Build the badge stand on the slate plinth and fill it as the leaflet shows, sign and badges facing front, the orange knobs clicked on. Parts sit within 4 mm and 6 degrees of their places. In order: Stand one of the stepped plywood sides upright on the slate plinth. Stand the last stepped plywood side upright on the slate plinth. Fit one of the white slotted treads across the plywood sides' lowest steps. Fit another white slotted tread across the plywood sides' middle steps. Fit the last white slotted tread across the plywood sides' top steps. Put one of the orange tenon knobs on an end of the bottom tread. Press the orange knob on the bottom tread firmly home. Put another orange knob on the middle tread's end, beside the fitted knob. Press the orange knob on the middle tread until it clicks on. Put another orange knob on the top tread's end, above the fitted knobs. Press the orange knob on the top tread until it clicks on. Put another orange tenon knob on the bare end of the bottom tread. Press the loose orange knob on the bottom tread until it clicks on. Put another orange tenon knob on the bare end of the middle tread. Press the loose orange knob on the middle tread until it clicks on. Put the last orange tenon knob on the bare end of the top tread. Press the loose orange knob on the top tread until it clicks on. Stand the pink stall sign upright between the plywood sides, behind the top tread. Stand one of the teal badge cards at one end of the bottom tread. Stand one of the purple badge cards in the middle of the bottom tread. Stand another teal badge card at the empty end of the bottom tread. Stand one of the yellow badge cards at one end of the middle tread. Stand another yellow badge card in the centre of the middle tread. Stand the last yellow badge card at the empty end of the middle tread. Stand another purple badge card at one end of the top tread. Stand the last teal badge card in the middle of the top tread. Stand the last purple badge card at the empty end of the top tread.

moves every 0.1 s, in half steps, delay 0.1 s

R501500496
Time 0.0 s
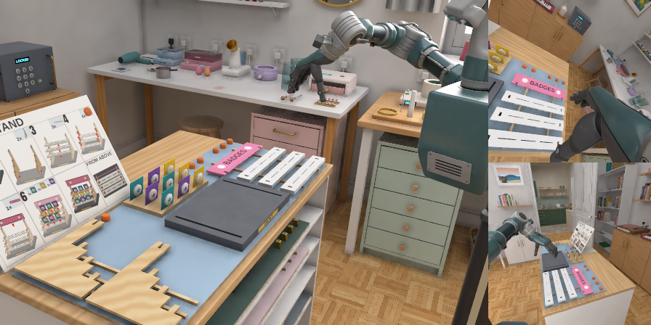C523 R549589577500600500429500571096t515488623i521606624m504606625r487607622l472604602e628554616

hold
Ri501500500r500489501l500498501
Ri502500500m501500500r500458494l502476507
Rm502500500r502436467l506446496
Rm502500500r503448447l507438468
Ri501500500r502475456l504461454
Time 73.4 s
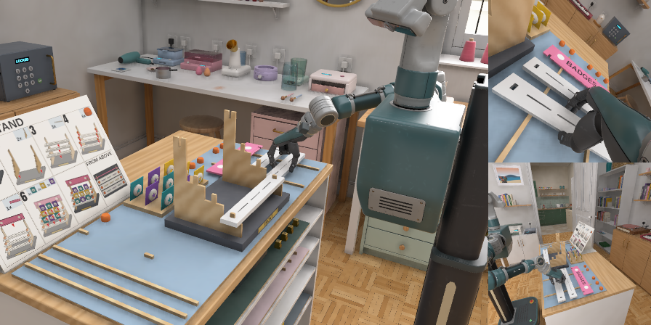C523 R537649579501600499411501545038t515521624i524574625m507574625r490540559l479540553e639583582

R501464496
R501444496498500500500t503533489m499483494r500501498
R502422490496500499500r500501499l500501499
R502406482494500501500t503532489i499483495
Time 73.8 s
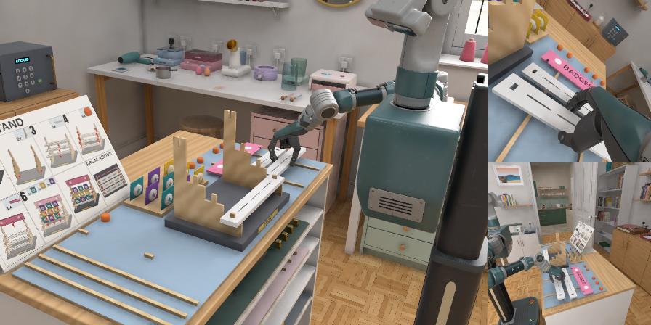C523 R537640579501600498411502545038t515521624i523574625m507574625r490541557l479541552e641582581

R497404469494500501500t503532490i499483496r499501499l500501499
R488410454494500499500t503531490m499484495r499501499
R476424437
R465438422497498497500
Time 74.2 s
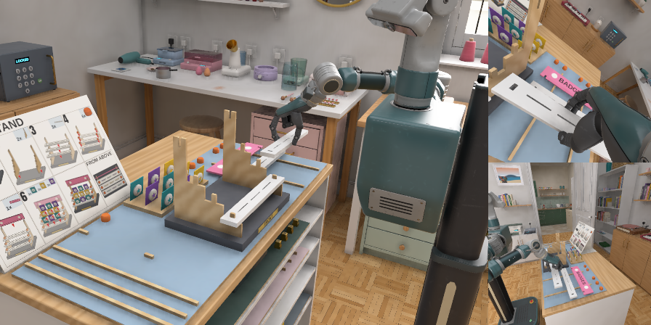C523 R536620571501600494411504545038t515521624i524574625m507574625r490542556l478542551e636580584

R459454412499498496500e414464527
R454464407501498494500e400452526
R452474405503500497500
R451484402503500497500
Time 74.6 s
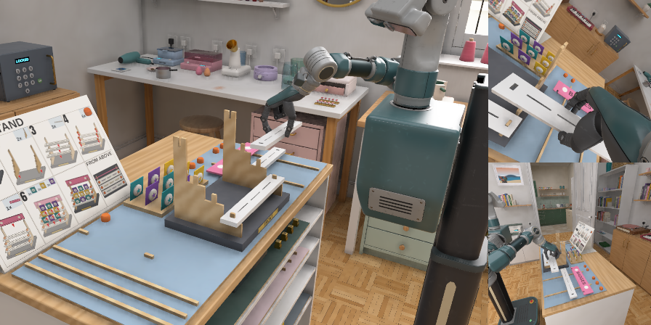C523 R527611553504600495411506544038t515521624i524574625m506574625r490542556l478542551e613571589

R451490402502500498500
R451498402504500501500
R453504403506500501500e372462475
R451512402505500503500e373466463
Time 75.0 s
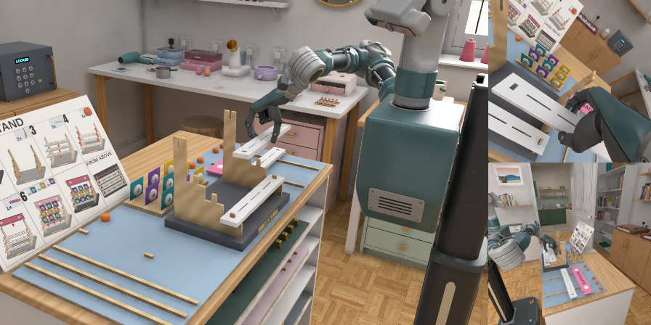C523 R516610532505600498411505545038t515521624i524574625m506574625r490542556l478542551e584562587

R451516411e382480452
R452520421503502503500e396490453
R462524440e421496459
R476528462502500502500e451506472
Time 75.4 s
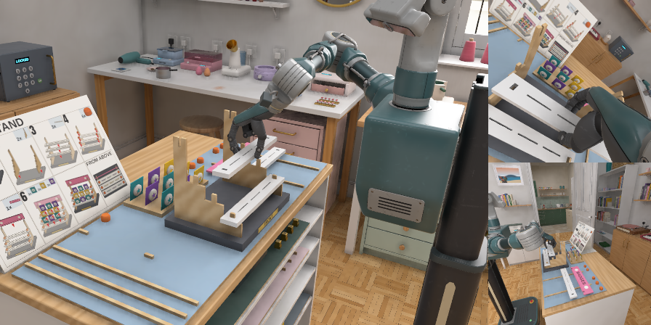C523 R505614514503600501411502546038t515521624i524574625m506574625r490542556l478542551e561558576

R488526479e473514485
R498524491
R501518496
hold
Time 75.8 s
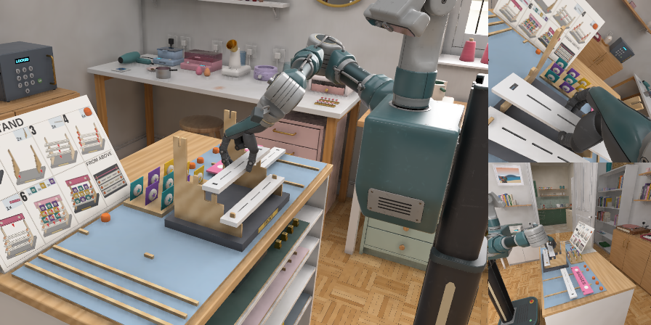C523 R503619511502600501411502546038t515521624i524574625m506574625r490542556l478542551e557561575

R501500496502500500500
hold
hold
hold
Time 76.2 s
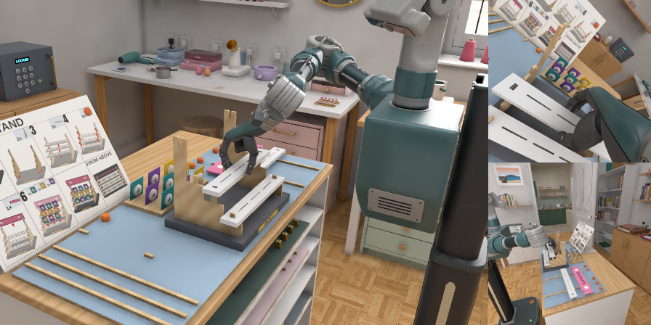C523 R503620511502600502411501546038t515521624i524574625m506574625r490542556l478542551e556561574

R500502500
R498502500502500498500
R498504500
R498504498
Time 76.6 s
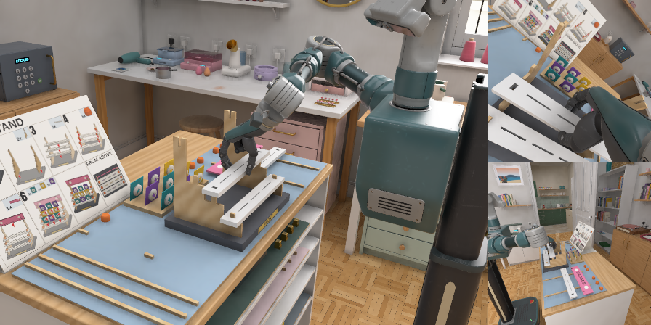C523 R502621511503600503411501546038t515521624i524574625m506574625r490542556l478542551e556561574

R498506498
R500506498
R505506497
R505504497
